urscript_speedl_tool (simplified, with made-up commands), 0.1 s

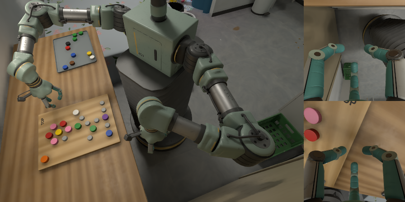R -536 714 454, 0 100 0, -23 0 97, 40, tips 0 -28 146, 24 14 147, -24 14 146. L -20 660 223, 0 100 0, -77 0 64, 48, tips 0 32 146, 28 -16 147, -27 -16 147. Base. Camera 1574, -3 85 53, 100 4 0

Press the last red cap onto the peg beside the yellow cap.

right: speedl(in_tool([-0.006, 0.247, -0.001, -0.01, -0.02, 0.20]), a=5)
right: rq_move(183)
right: set_thumb([0.000, 0.000, 0.000])
right: set_index([0.000, 0.000, 0.000])
right: set_middle([0.000, 0.000, 0.000])
left: speedl(in_tool([0.000, 0.000, 0.000, 0.00, 0.00, 0.00]), a=5)
left: rq_move(169)
left: set_thumb([0.000, 0.000, 0.000])
left: set_index([0.000, 0.000, 0.000])
left: set_middle([0.000, 0.000, 0.000])
set_base([0.000, 0.000, 0.00])
